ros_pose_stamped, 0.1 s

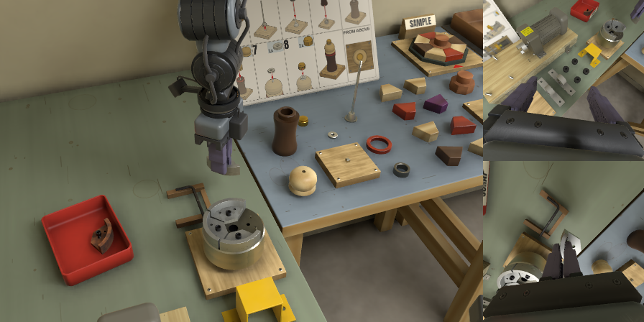R 449 -385 102, 0 0 -100, -91 -41 0, 9. L 611 88 215, 25 -65 -72, -96 -25 -11, 94. Base. Camera 877 140 705, -50 -55 -66, -74 67 0
right_pose: {position: {x: 0.4486, y: -0.3853, z: 0.1016}, orientation: {x: -0.839, y: 0.544, z: -0.002, w: 0.001}}
right_gripper: {position: 0.0092}
left_pose: {position: {x: 0.6108, y: 0.0880, z: 0.2148}, orientation: {x: 0.720, y: -0.583, z: 0.325, w: 0.189}}
left_gripper: {position: 0.0940}
base: {forward: 0.0000, left: 0.0000, turn_left: 0.000}

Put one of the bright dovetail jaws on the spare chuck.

right_pose: {position: {x: 0.4527, y: -0.3647, z: 0.1196}, orientation: {x: -0.924, y: 0.382, z: 0.003, w: 0.002}}
right_gripper: {position: 0.0003}
left_pose: {position: {x: 0.6108, y: 0.0882, z: 0.2144}, orientation: {x: 0.720, y: -0.583, z: 0.325, w: 0.189}}
